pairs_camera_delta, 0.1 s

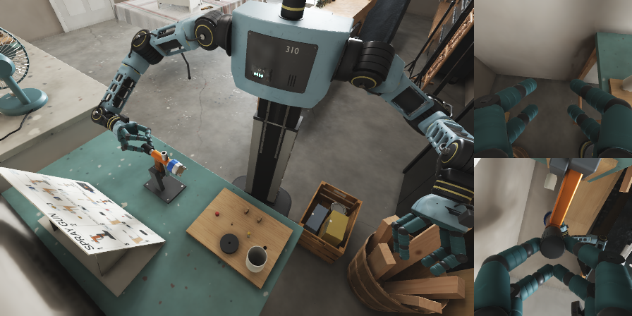R -306 -50 746, 82 45 -35, 52 -35 78, 21, tips 18 -19 131, 19 18 131, -19 6 126, -19 -6 127. L 374 206 463, -37 92 12, -87 -39 30, 39, tips 19 28 131, 19 -27 131, -19 -27 131, -19 27 131. Base. Camera 1559, 4 -66 -75

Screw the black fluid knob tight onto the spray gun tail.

R: position x=-6 y=+6 z=-6 rotation rx=+28.5 ry=+15.8 rz=-12.1 grip=-15 thumb thumb_x=+0 thumb_y=+14 thumb_z=-6 index index_x=+0 index_y=-22 index_z=-9 middle middle_x=+0 middle_y=-9 middle_z=-4 ring ring_x=+0 ring_y=+9 ring_z=-4 | L: position x=+0 y=+0 z=+0 grip=-1 index index_x=+0 index_y=+0 index_z=+0 middle middle_x=+0 middle_y=+0 middle_z=+0 ring ring_x=+0 ring_y=+0 ring_z=+0 | base forward=+0 left=+0 turn_left=+0.0
